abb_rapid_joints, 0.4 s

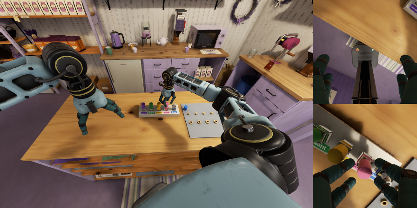R joints 48 57 -49 83 -112 92 -75, 501 -379 109, 0 0 -100, 6 -100 0, 31, tips 19 -24 131, 19 24 131, -19 24 131, -19 -24 131. L joints 104 18 -86 96 -76 97 -10, 409 8 313, 0 0 -100, 0 -100 0, 112, tips 19 66 131, 19 -66 131, -19 -66 131, -19 66 131. Torso joints 834. Head -33 47. Camera 112 -37 637, 57 -37 -73, -54 -84 0
T_ROB_R: MoveAbsJ [48.5,56.8,-48.9,83.4,-111.6,91.9,-75.2], vmax, fine, tool0;
T_ROB_R: g_MoveTo 31.4;
T_ROB_R: Set_thumb [18.8,-23.9,131.1];
T_ROB_R: Set_index [18.6,23.7,131.3];
T_ROB_R: Set_middle [-18.6,23.9,131.3];
T_ROB_R: Set_ring [-18.6,-23.9,131.4];
T_ROB_L: MoveAbsJ [103.8,17.9,-86.1,96.2,-76.0,96.8,-10.4], vmax, fine, tool0;
T_ROB_L: g_MoveTo 111.7;
T_ROB_L: Set_thumb [18.6,66.1,131.0];
T_ROB_L: Set_index [18.6,-66.1,131.0];
T_ROB_L: Set_middle [-18.6,-66.1,131.0];
T_ROB_L: Set_ring [-18.6,66.1,131.0];
Set_torso [833.9];
Set_head [-32.9,47.1];

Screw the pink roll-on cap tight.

T_ROB_R: MoveAbsJ [49.8,59.6,-52.2,84.0,-108.8,90.0,-119.2], vmax, fine, tool0;
T_ROB_R: Set_index [18.6,23.8,131.2];
T_ROB_R: Set_middle [-18.6,24.0,131.3];
T_ROB_R: Set_ring [-18.6,-24.0,131.3];
